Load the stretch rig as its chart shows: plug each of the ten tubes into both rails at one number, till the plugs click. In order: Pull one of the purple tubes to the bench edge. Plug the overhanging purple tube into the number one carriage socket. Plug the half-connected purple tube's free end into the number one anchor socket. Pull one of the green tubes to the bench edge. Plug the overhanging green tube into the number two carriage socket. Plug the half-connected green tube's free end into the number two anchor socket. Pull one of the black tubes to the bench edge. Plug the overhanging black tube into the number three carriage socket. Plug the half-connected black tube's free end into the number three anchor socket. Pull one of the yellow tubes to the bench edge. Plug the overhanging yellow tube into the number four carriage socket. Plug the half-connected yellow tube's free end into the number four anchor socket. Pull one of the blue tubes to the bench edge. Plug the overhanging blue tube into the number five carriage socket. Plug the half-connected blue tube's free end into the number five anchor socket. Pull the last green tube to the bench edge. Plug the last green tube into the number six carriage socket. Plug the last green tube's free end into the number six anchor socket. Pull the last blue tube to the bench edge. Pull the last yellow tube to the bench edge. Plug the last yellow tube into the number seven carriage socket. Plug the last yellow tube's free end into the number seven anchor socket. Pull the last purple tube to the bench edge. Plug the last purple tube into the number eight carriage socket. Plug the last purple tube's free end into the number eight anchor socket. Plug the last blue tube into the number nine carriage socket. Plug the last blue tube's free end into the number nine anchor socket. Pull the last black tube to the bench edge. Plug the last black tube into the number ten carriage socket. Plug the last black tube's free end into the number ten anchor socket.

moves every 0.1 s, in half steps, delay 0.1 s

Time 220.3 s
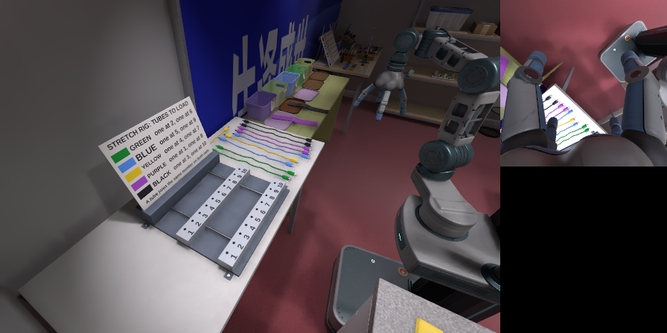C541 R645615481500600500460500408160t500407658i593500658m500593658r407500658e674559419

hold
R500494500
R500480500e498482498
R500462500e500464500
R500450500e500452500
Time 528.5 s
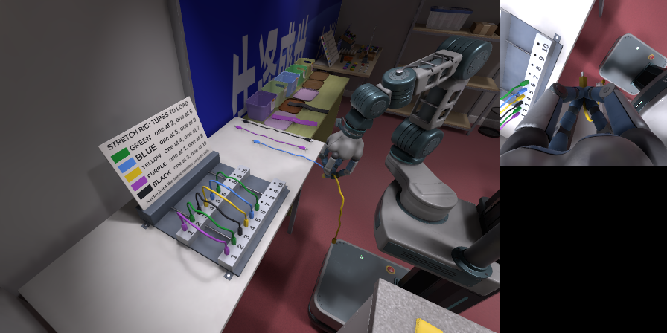C541 R569636391487599501575510435004t500491657i510500657m500514659r488500659e640548415

R403556464470488491500t500513493i480500488m500475485r523500486
R390540482464504491500t500514492i479500486m500474484r524500485e382540500
R382526498462514491500i477500485m500473483r525500484
R378512516460522493500t500515491m500472482r526500483
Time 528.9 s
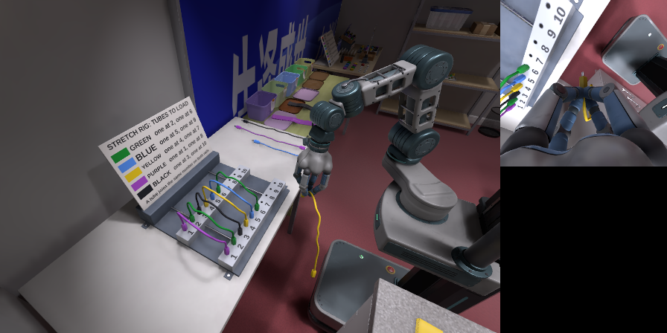C541 R548645385495598479577490437004t500491657i509500657m500514659r488500658e615555414

R372502526460526495500t500516490i476500484m500471481r527500482
R375498536460530495500i475500483m500470480r528500481
R385500538464530495500
R419516529474522496500t500516490r529500481
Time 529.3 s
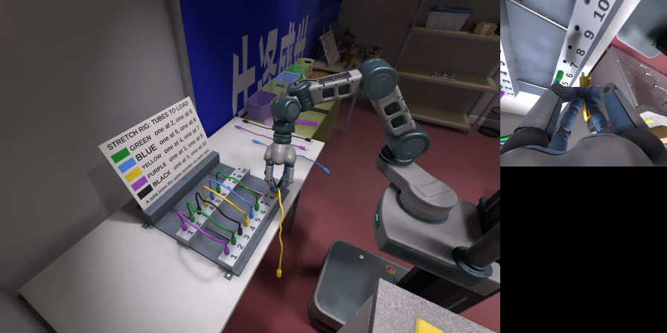C541 R525645390494591458565472430003t500491657i509500657m500513659r488500658e596563421

R456532515486512498500t500515491i477500485m500472482r526500483
R484524506i476500485r527500483
R496510504t500516491i475500484m500470481r528500482
Rt500517490i474500483m500469480r529500481
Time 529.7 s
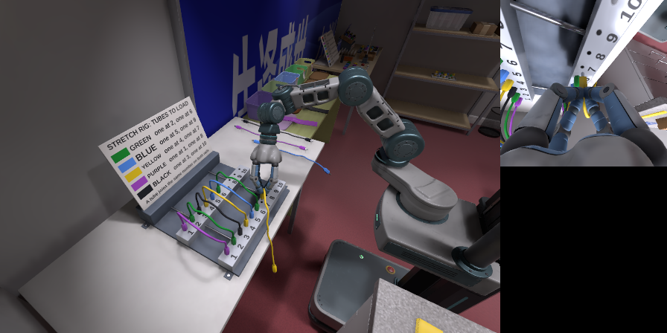C541 R517650392492587451560465428003t500491657i509500657m500513659r488500658e585571426

Rt500516491i475500484m500471481r528500482
Rt500511494i483500489m500478487r520500488
R500502500t500508496i487500492m500482490r517500491
R500512502
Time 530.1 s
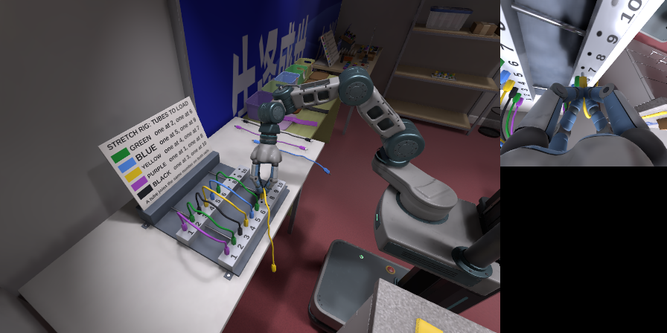C541 R517650393492587451559465428003t500491657i509500657m500513659r488500658e585571426

R502522502r517500491
R500522496
R500516494t500509495i486500492
R498510504
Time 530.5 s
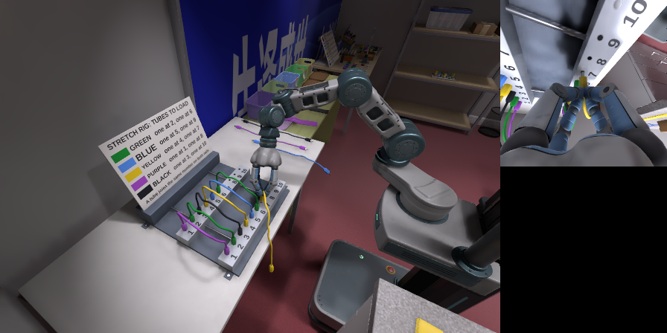C541 R517654392492587451560465428004t500491657i510500657m500514659r488500659e584572426

R498510514
R500516516t500505498i492500496m500488494r511500495
R500524512
R500532506
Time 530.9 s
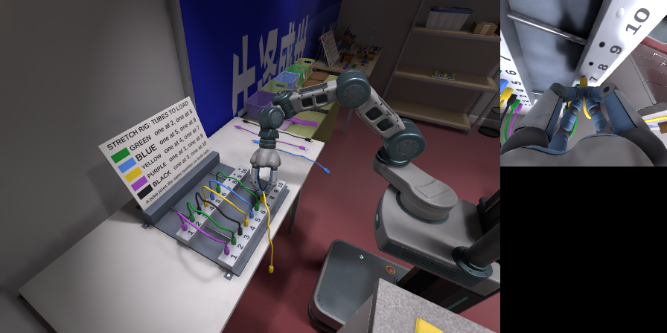C541 R517656394492587451560465428005t500490657i510500657m500514659r488500659e584573427

R500532502
R502528500
hold
hold
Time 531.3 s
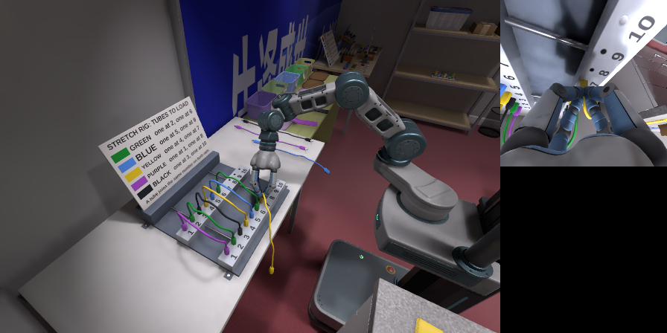C541 R517658395491586450560465428005t500490658i510500658m500514659r488500659e583574428

R500500500
R500484500
R500486500
Rt500506497i490500495m500486493r512500494
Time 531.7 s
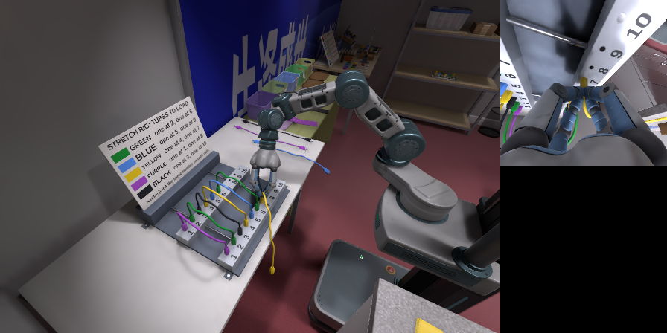C541 R517657395492587451559465428005t500490658i510500658m500514659r488500659e584574427

Rt500507496i489500494m500485492r514500493
Rt500508495i487500493m500483491r515500492
Rt500509495i486500492m500482490r516500491
R500494500t500508496i487500493m500483491
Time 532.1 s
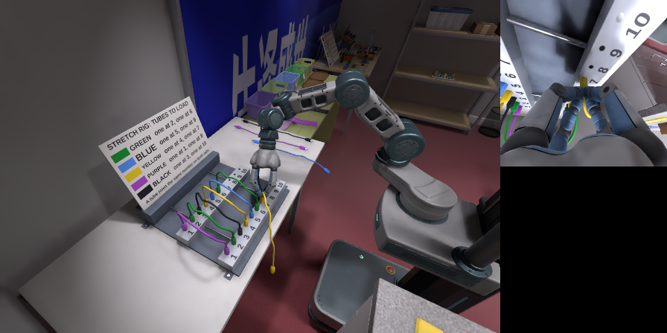C541 R517657395492587451559465428004t500490657i510500657m500514659r488500659e584573427

Rt500501498i496500496m500492494r507500495
Rt500490500i509500499m500505497r493500498
Rt500486500i516500500m500512498r486500499
Rt500486501m500512498r486500499
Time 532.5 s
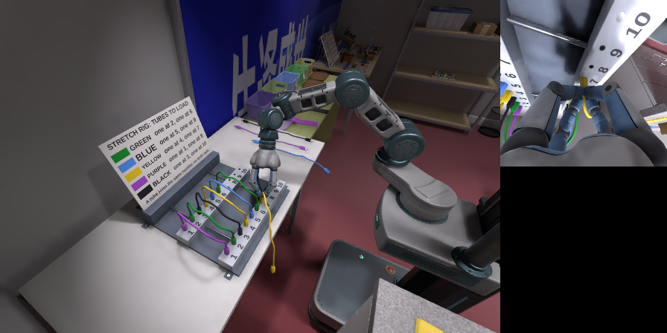C541 R517656394492587451559465428013t500485657i514500656m500517658r485500658e584573427

Ri510500501m500510499
Rm500504500r496500500
hold
Rm500499500
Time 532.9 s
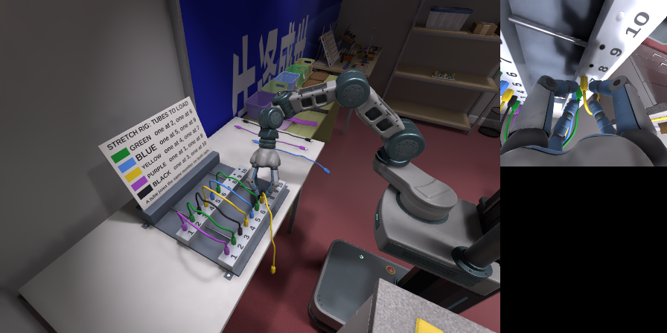C541 R517656395492587451559465428035t500474658i526500658m500528657r473500657e584573427

Rm500499500
R502500502r501500500
R504496506
R506490514
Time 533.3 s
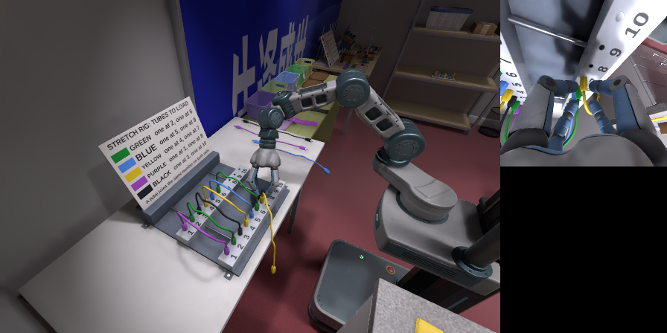C541 R517656395492587451559465428034t500474658i526500658m500527657r473500657e584573427

R508480526
R515474532
R523474532500504500500
R536482517498510500500
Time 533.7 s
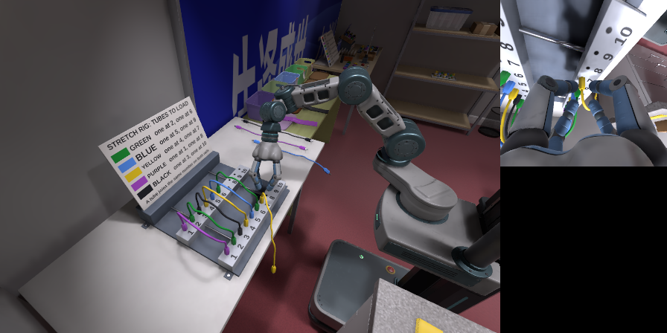C541 R519652400491587451559465427034t500474658i526500658m500527657r474500657e586572430

R560498493498520500500
R585512471500530500500
R603522454500536502500
R605530446498542502500
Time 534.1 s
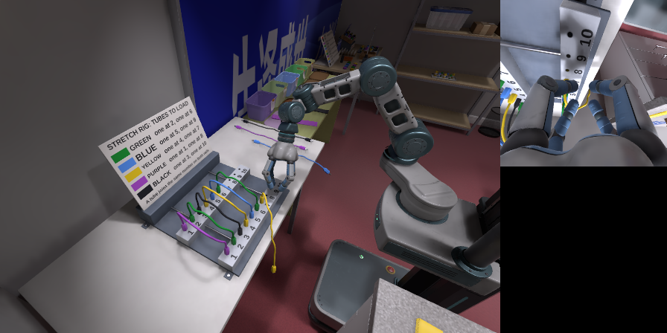C541 R533652397483586452546464419034t500474658i526500658m500527657r474500657e601564429

R591540442496544502500
R575548441496544502500
R551556439496544502500e539496457
R531562439496544502500e509504454
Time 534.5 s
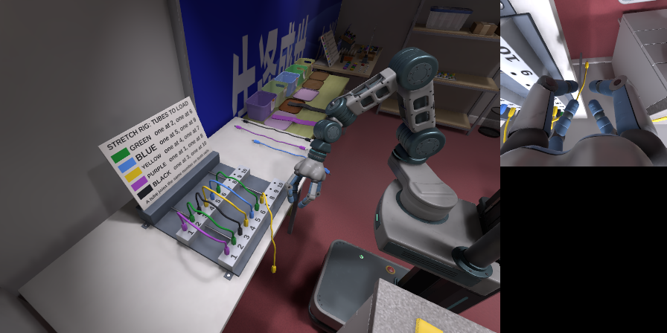C541 R550661385467584458520463409034t500474658i527500658m500527657r474500657e619556421

R517566440496544504500e483516444
R505562446494538506500
R501546460496528506500
R502528476496518504500
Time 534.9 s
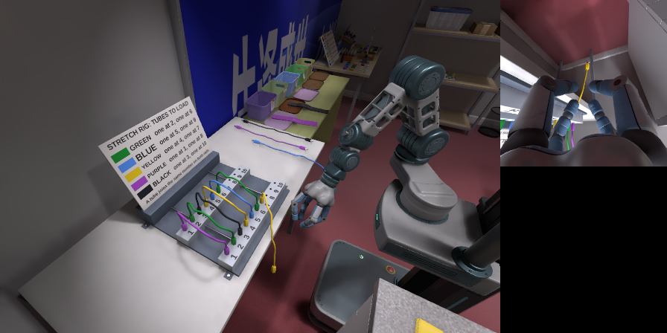C541 R553675373452581467493459409034t500474658i527500658m500527657r474500657e617559408

R498512488
R500504496
hold
hold
R496508494502506498500
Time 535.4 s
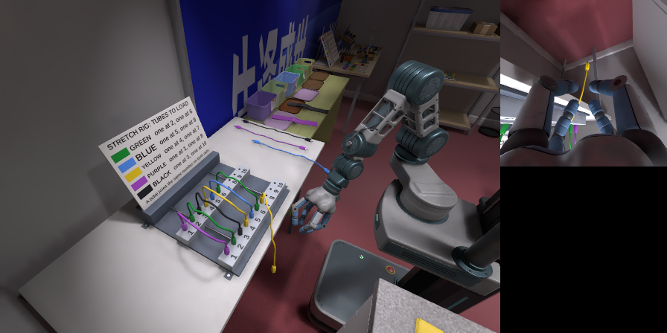C541 R552676372450581468490458410034t500474658i527500658m500527657r474500657e616560406

R490518486502514498500
R482532472502524498500
R473544462502534498500
R471552456502540498500e465544415
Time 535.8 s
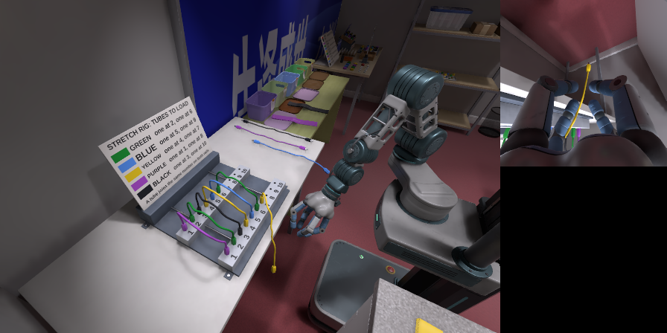C541 R550680369449582474481459411034t500474658i527500658m500527657r474500657e613563401

R469554455502542500500e458548405
R469554453502544504500e460552395
R469554453500544506500e464560395
R469554455500542508500e468568397
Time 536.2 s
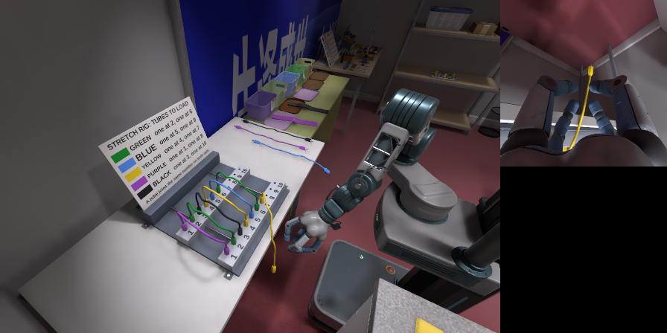C541 R543693359443582492453460422034t500474658i527500658m500527657r474500657e603576377

R471550458500540508500e470564403
R479538466500530506500e479550426
R488524478500520506500e491532454
R494512494500510504500
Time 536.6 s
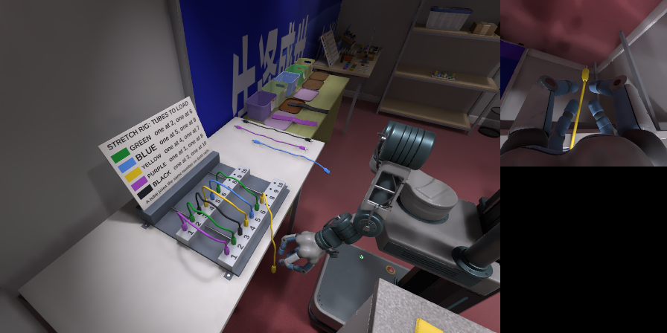C541 R538701352440580505438457435034t500474658i527500658m500527657r474500657e599584364

hold
hold
hold
R488516500
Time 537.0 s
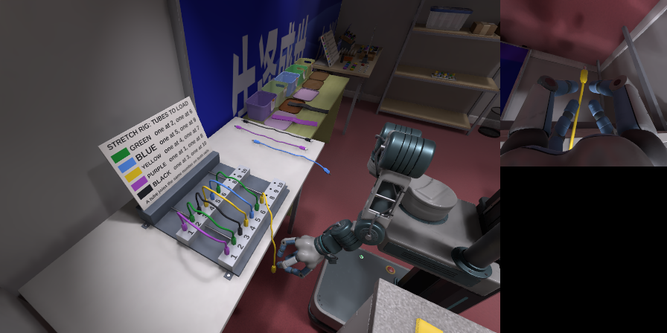C541 R537703352439579508435456437034t500474658i527500658m500527657r474500657e599587361

R476530502
R474534504
R478530504
R480528504
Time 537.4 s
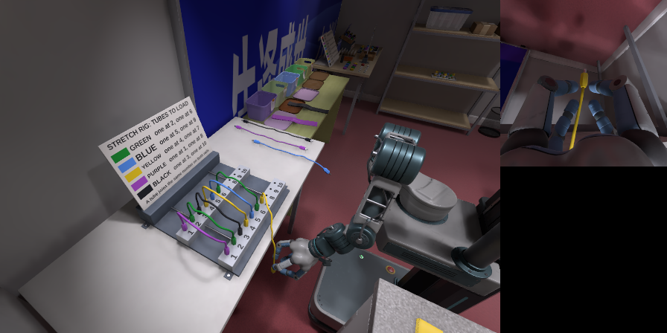C541 R533708352439579508435456437034t500474658i527500658m500527657r474500657e595591360

R480526502
R488514500
R496504502
hold
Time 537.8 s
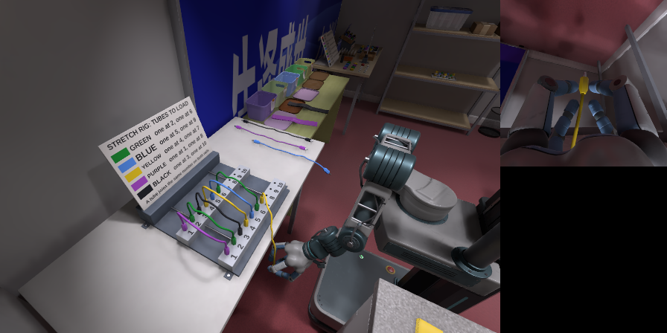C541 R530712353439579508436456437034t500474658i527500658m500527657r474500657e591596360

hold
hold
Rt500505500i495500500m500496500r504500500
hold
Rt500505500i495500500m500496500r504500500
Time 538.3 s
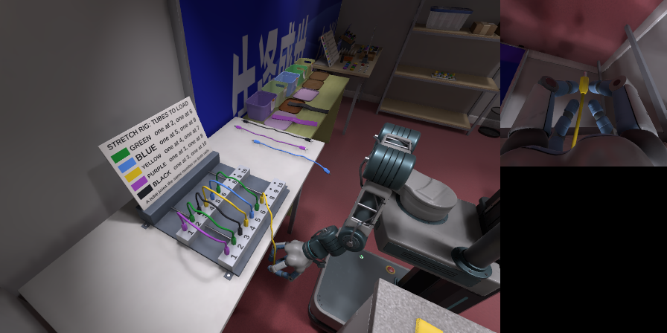C541 R530712353439579508436456437030t500476658i524500658m500525657r476500657e591596360

Rt500505500i495500500m500496500r504500500
Rt500505500i495500500m500496500r504500500
Rt500505500i495500500m500496500r504500500
Rt500505500i495500500m500496500r504500500
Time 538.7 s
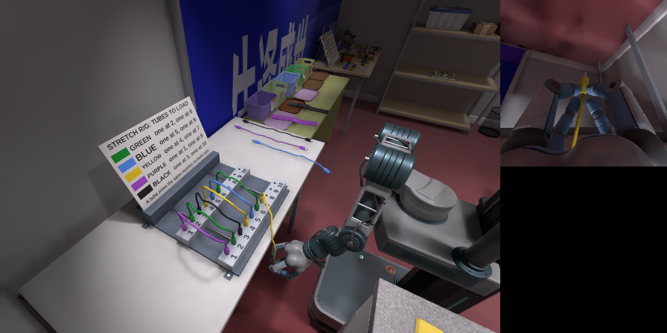C541 R530712353439579508436456437019t500483658i519500658m500520657r480500657e591596360

Rt500505500i495500500m500496500r505500500
Rt500506500i495500500m500496500
Rt500506500i494500500m500496500r505500500
Rt500506500i494500500m500496501r505500500
